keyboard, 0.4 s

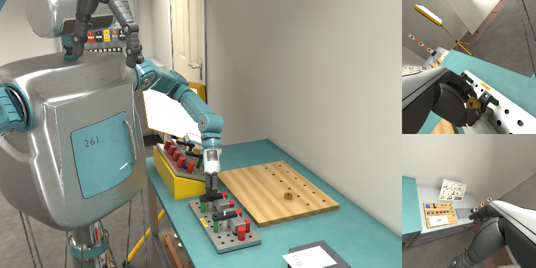R -142 106 597, 0 100 0, 84 0 -54, 96, tips 15 -12 123, 21 106 124, 4 106 125. L 21 671 1187, 1 100 0, -9 0 100, 21, tips 16 -27 124, 24 -62 126, 6 -64 125. Base. Camera 767, -1 37 93, 100 2 0

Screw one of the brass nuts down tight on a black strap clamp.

L> w1 e25 x15 thumb -1 1 1
